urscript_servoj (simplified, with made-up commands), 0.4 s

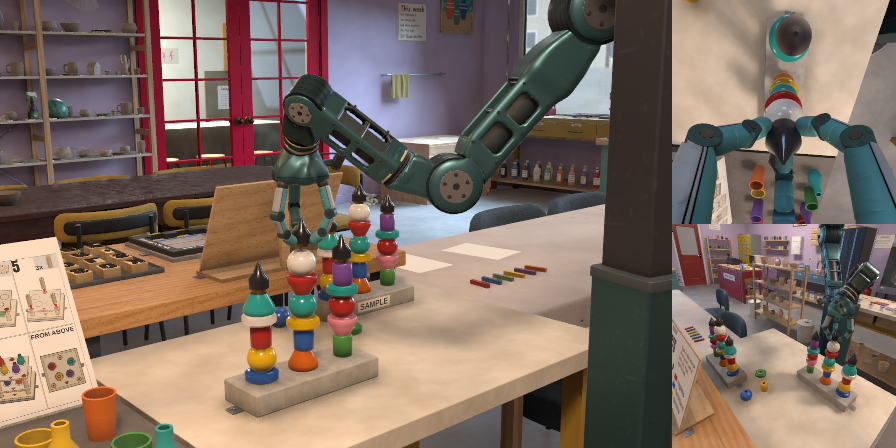R joints -67 33 95 -43 -112 -124, 322 394 275, 0 0 -100, -98 19 0, 26, tips 0 -22 151, 18 11 151, -19 11 151. Torso joints 783. Base. Camera -886 931 549, 88 -44 -19, -45 -89 -1
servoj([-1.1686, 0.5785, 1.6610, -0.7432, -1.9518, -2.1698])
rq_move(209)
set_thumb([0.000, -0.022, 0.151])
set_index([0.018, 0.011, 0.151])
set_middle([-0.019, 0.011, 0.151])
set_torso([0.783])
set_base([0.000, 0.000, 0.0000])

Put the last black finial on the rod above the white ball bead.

servoj([-1.1276, 0.4967, 1.8011, -0.4883, -1.7517, -2.5698])
rq_move(235)
set_thumb([0.000, 0.002, 0.138])
set_index([-0.014, -0.007, 0.128])
set_middle([0.012, -0.007, 0.129])
set_base([0.000, 0.000, 0.0002])
